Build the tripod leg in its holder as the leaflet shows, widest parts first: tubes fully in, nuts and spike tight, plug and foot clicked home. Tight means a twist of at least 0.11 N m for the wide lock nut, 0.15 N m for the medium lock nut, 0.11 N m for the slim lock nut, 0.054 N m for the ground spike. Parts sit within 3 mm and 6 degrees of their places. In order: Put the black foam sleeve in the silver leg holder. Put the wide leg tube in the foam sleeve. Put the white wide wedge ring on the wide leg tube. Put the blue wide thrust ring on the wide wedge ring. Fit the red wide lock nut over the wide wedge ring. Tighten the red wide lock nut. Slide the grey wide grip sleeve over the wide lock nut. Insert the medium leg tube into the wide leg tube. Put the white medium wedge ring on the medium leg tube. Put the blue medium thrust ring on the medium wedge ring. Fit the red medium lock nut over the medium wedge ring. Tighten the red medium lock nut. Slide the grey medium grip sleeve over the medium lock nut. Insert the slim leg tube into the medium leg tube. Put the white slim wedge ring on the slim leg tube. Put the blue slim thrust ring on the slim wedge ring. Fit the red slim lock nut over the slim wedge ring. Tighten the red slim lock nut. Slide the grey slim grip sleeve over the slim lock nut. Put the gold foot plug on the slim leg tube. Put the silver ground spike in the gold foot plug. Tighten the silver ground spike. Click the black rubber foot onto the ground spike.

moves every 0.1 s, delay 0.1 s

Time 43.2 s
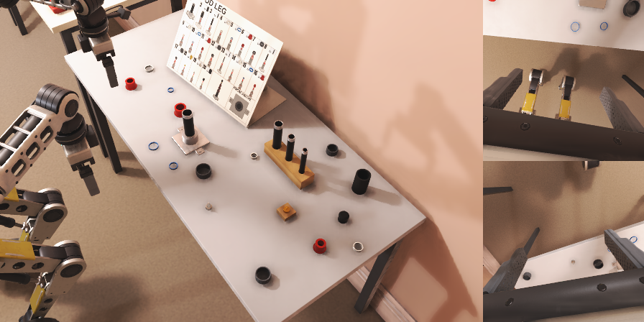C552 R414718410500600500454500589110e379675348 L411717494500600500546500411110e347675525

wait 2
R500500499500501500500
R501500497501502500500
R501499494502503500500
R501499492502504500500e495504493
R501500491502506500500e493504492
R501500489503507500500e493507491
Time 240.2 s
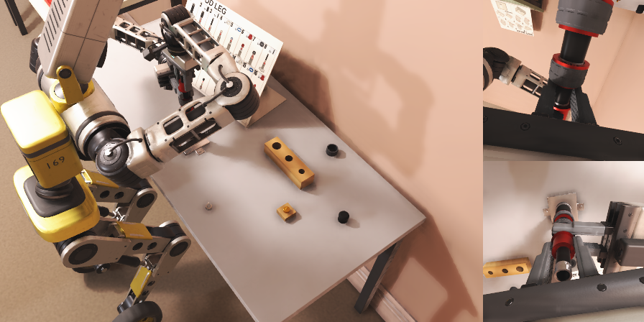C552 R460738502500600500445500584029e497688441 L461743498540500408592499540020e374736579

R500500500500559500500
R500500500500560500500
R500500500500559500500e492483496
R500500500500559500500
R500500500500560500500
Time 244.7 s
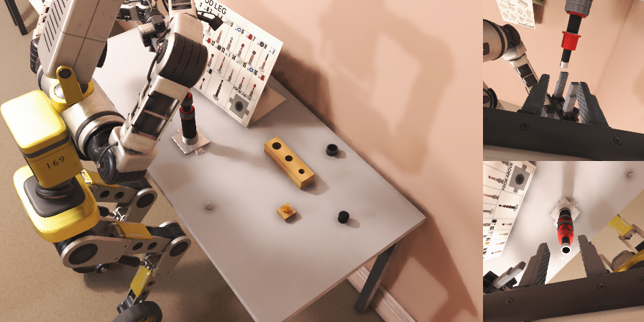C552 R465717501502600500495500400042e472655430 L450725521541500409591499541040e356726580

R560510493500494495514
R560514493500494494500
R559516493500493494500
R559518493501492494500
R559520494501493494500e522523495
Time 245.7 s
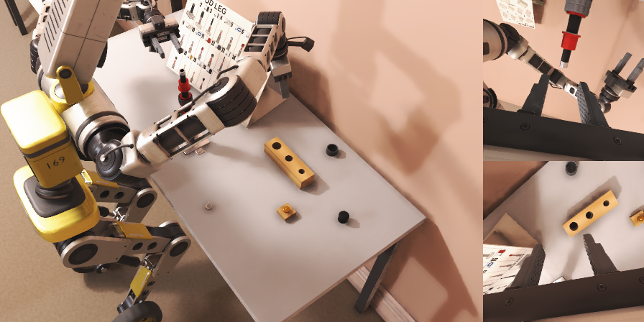C552 R531735494521598505522500402056e495677424 L450725521541500409591500541040e356725580

R551534497502493493500e516531501
R548538496502493494500e515534502
R545542496502493495500
R540545498503493494500
R535548499503493494500
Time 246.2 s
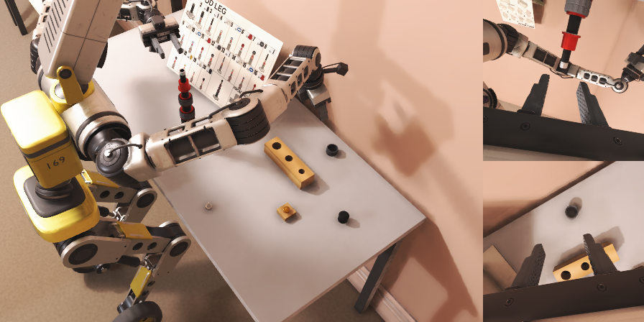C552 R558755491529595510535499406056e503693425 L451725521541500409591500541040e356725580

R527553500503494495500
R519555501503494496500
R510548502502495496500
R504537503502497497500
R501521503
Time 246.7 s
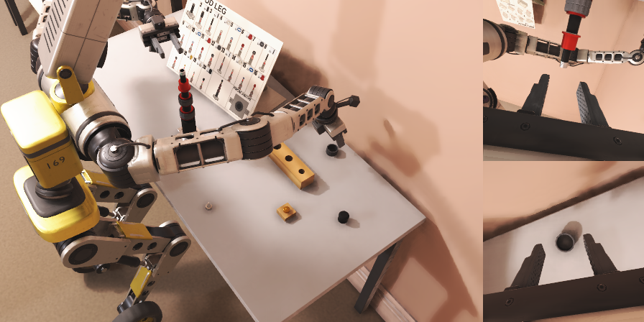C552 R571782490535592517545499411056e506711429 L451725521541500409591500541040e356725580

R500508501
hold
hold
hold
R499508500
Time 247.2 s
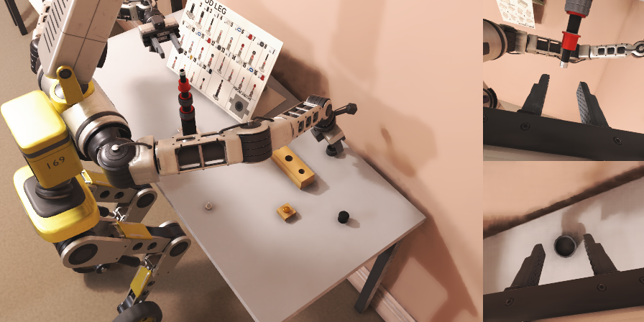C552 R571788491536591519546500411056e506714429 L450725521541500409591500541040e356725580

R499515500
R499519501
R500517501
R500511500
R500504500500500500478
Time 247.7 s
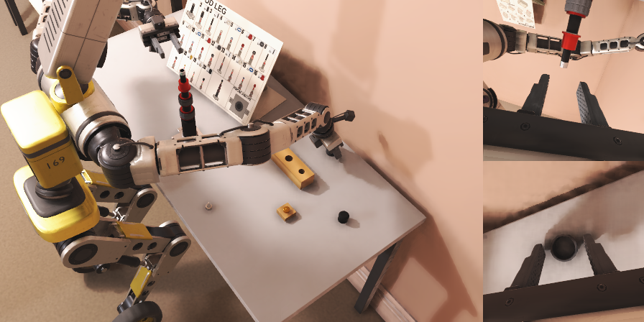C552 R571796491536591519546500411056e506718431 L450725521541500409591500541040e356725580

hold
hold
hold
hold
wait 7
R498477500500498500500
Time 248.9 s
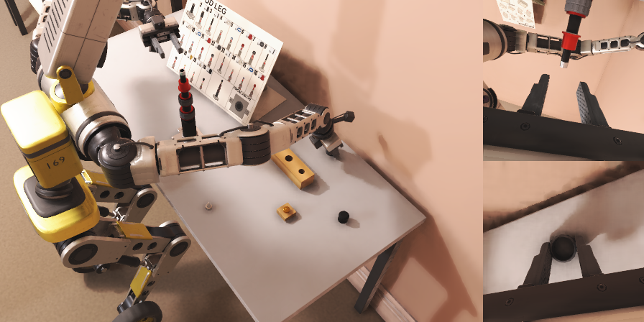C552 R571796491536591519546500411034e506719431 L450725521541500409591500541040e356725580

R494450501500497500500
R482426503500496500500e499451478
R468417504500494500500e495445474
R452416505500493500500e490446471
R440422507500492501500e486452473
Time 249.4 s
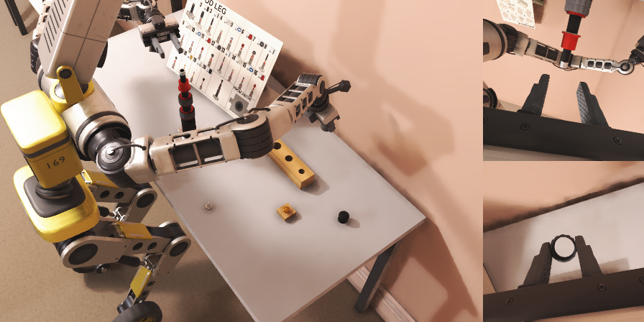C552 R561763492535591522553500415034e505700422 L450725521541500409591500541040e356725580

R429431508499492501500
R422439509499492501500
R417446509500492501500
R413451510500491501500
R409457510499491501500e477467503
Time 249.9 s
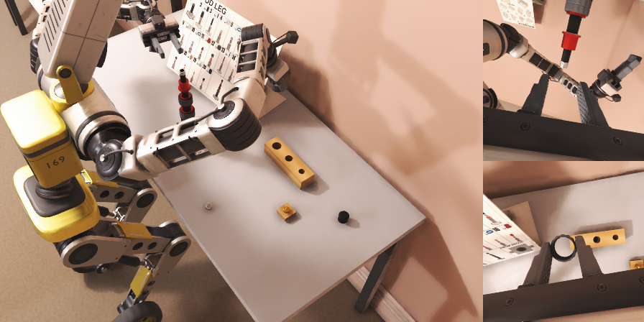C552 R521729496532591527565500424034e496678410 L450725521541500409591500541040e356725580

R407462510499492501500e474466510
R405469510499492501500e472468516
R406478510500493501500e470470521
R421497509500494501500
R441515506499495501500
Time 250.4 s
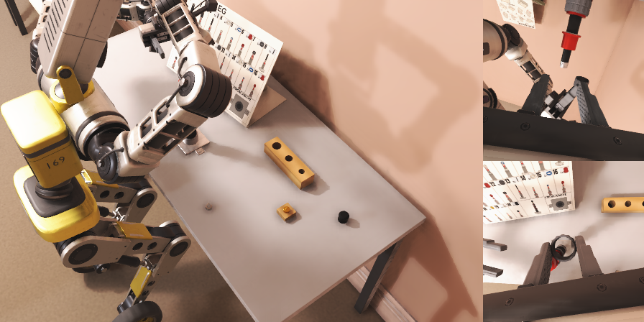C552 R472712502528591531575500434034e482661416 L450725521541500409591500541040e356725580

R468525503
R488527501500499501500
R498527500
R500527500
R500524501
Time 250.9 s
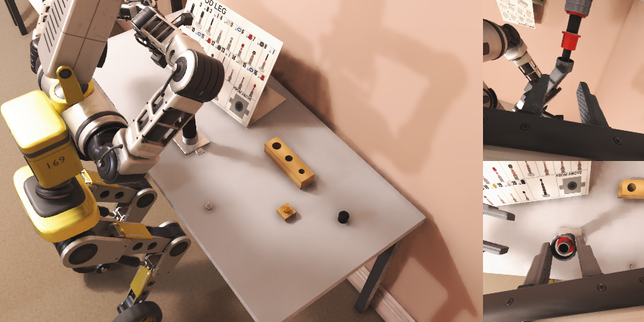C552 R460725503526591531577500436034e479658423 L451725521541500409591500541040e356725580

R500520501
R500513500
R500506499
hold
R500502500
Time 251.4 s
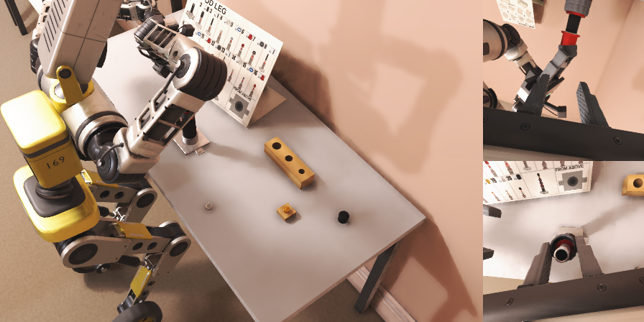C552 R460732503526591532577500436034e480660426 L450725521541500409591499541040e356725580

R500502500
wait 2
R500505500e497498501
R500508500500500500511
R500507499
hold
R500500500
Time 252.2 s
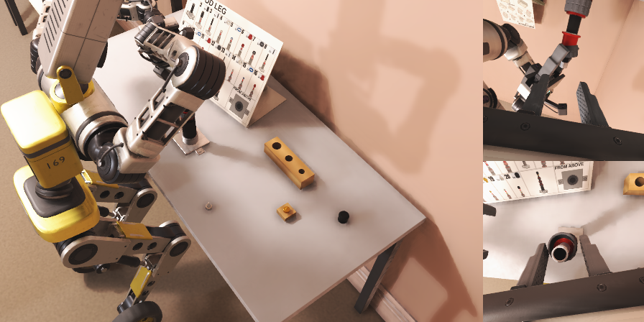C552 R460735503526591532577500436045e479659427 L451725521541500409591500541040e356725580

hold
hold
R500500500500500500512
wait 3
R500501500
R499502500
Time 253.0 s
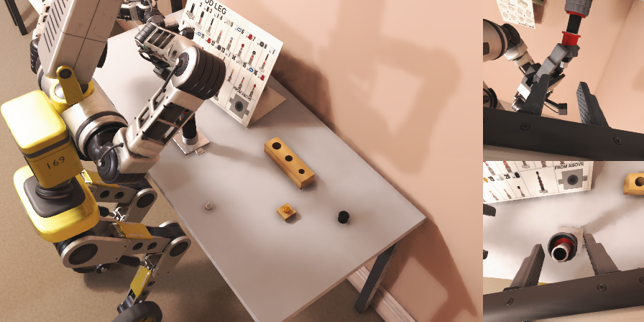C552 R460735503526591532577500436057e479659427 L450725521541500409591500541040e356725580

R498502499500500500470
R499501499
R500500500
hold
R500499500
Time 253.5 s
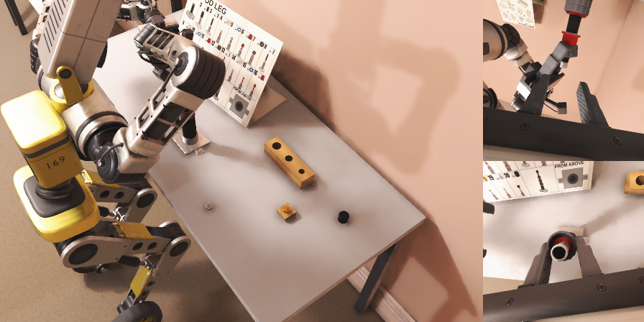C552 R460735503526591532577500436034e479659427 L450725521541500409591500541040e356725580

R500496500
R500495500500500500490
R500496500
hold
hold
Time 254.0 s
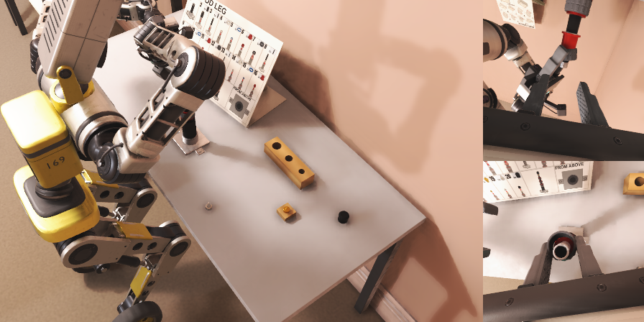C552 R460734503526591532577500436034e479659426 L450725521541500409591500541040e356725580

hold
hold
hold
R500500500500500500524
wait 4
R500499500
R500499500500500500470
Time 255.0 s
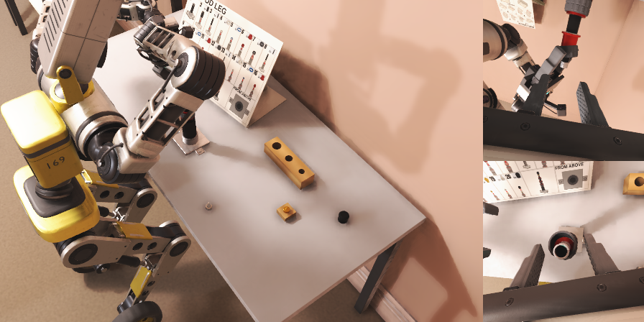C552 R460734503526591532577500436058e479659426 L450725521541500409591500541040e356725580

hold
hold
hold
R500497500
R500492500
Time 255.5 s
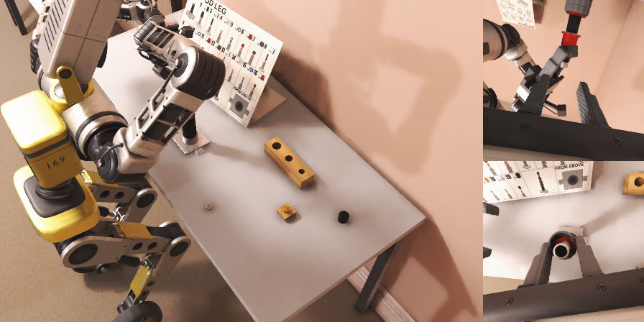C552 R460733503526591532577500436034e479659426 L450725521541500409591500541040e356725580

R500493500503500497490
R500499500508500493500
R500504500509500492500
R499506500506500496500
R500507500502500499500
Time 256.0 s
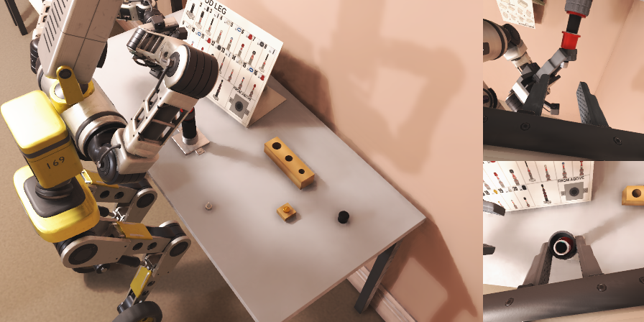C552 R460732503534585540577500436034e476657424 L450725521541500409591499541040e356725580

hold
R500505499
hold
hold
R500504500499500501523
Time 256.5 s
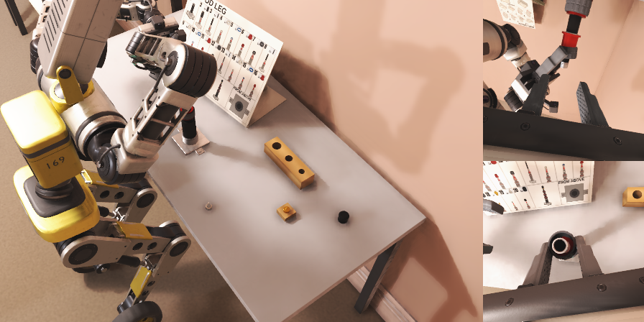C552 R460734503534584541577500436034e475656425 L450725521541500409591500541040e356725580

R500500500
hold
hold
hold
R501501501
R501501501500500500470
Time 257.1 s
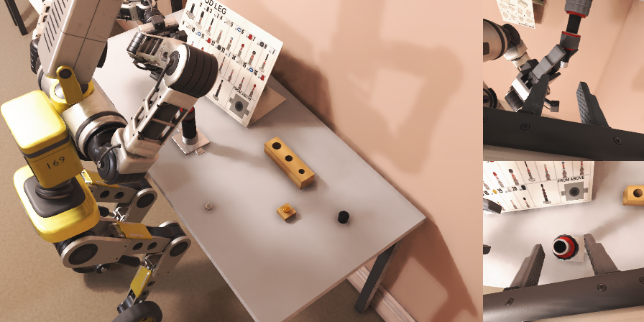C552 R460734503534585541577500436057e476656425 L450725521541500409591500541040e356725580

hold
R500500500
hold
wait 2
R500498500500500500490
R500495500
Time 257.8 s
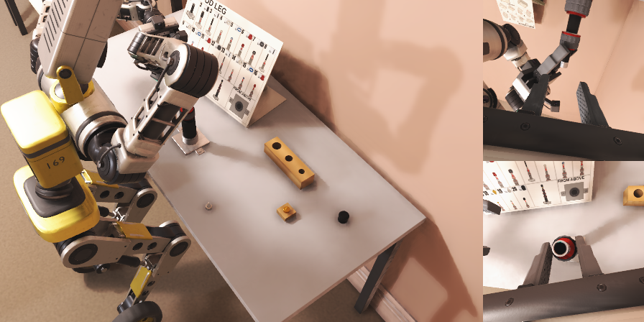C552 R460734503534585541577500436034e476657425 L450725521541500409591500541040e356725580

R500492500
R500491500
R500494500504500497500
R500498500510500492500
R500501499513500489500
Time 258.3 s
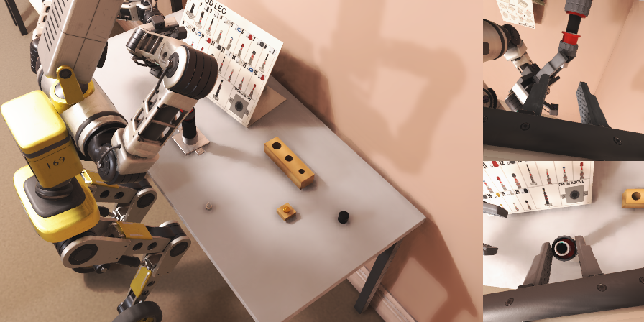C552 R460731503535583542577500436034e475656423 L451725521541500409591500541040e356725580

R499502499514500488500e492495507
R500504500511500490500
R500507501
R500510500
R501511499499500501500
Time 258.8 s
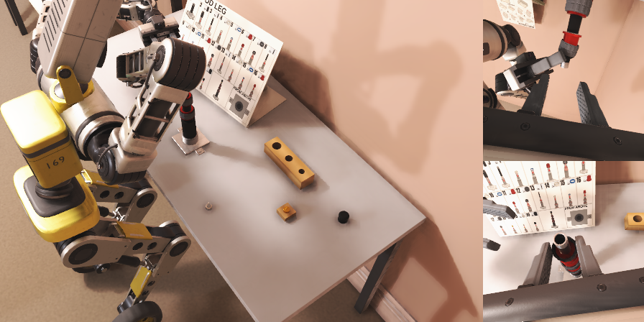C552 R460731503548565559577500436034e471653426 L450725521541500409591499541040e356725580

hold
hold
hold
hold
hold
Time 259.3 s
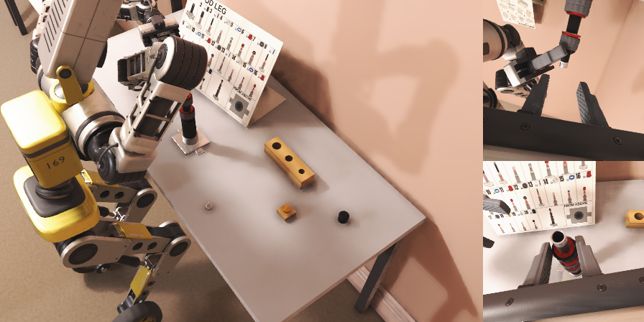C552 R460734503548566558577500436034e471654427 L450725521541500409591500541040e356725580

R500500500500500500523
hold
hold
hold
hold
R501505501
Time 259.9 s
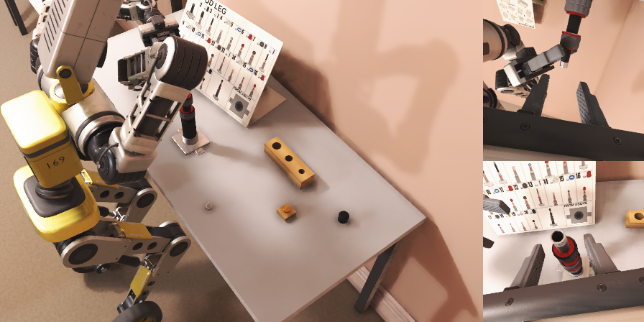C552 R460733503548566558577500436057e471654427 L450725521541500409591500541040e356725580

R501511502500500500470
R501511501
hold
hold
hold
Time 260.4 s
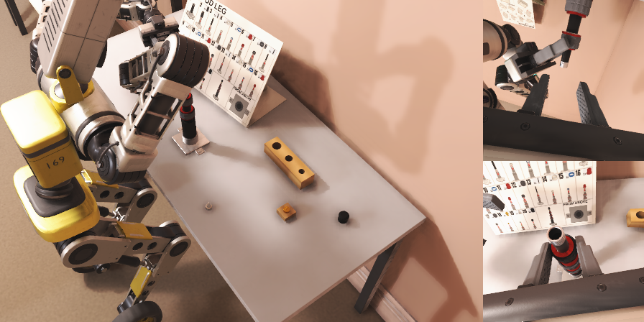C552 R460737503548566558577500436034e472655430 L450725521541500409591499541040e356725580

R500500500
R500497500499500500490
R500496501
R500496501
hold
hold
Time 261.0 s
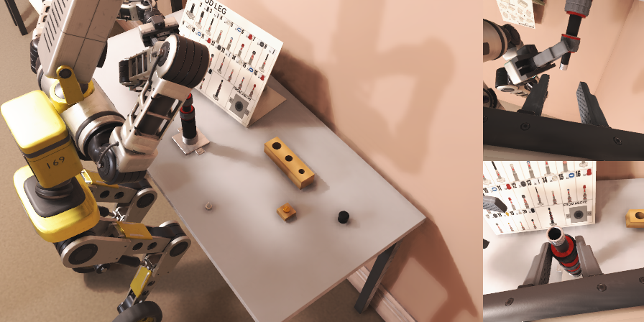C552 R460735503548566558577500436034e472654429 L450725521541500409591500541040e356725580

R500500499500500500511
hold
R500500500
hold
hold
R500491500
